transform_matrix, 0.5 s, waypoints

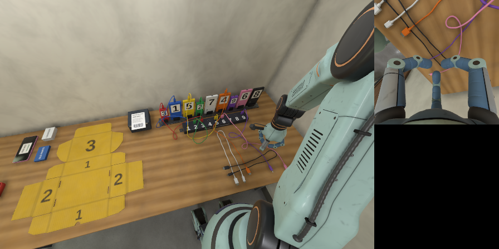R 258 -249 885, -13 -1 -99, 49 -87 -6, 21, tips 0 -18 132, 16 9 132, -16 9 132. Base. Camera 43 192 1509, 56 -14 -82, -24 -97 0
matrix: 0.860 0.494 -0.125 0.258 0.498 -0.867 -0.007 -0.249 -0.112 -0.056 -0.992 0.885; gripper: 0.021; thumb: 0.000 -0.018 0.132; index: 0.016 0.009 0.132; middle: -0.016 0.009 0.132
base: 0.000 0.000 0.000

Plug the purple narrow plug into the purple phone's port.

matrix: 0.909 -0.380 -0.173 0.182 -0.386 -0.923 0.000 -0.277 -0.160 0.067 -0.985 0.864; thumb: 0.000 -0.018 0.133; middle: -0.016 0.009 0.133
base: 0.000 -0.001 0.000
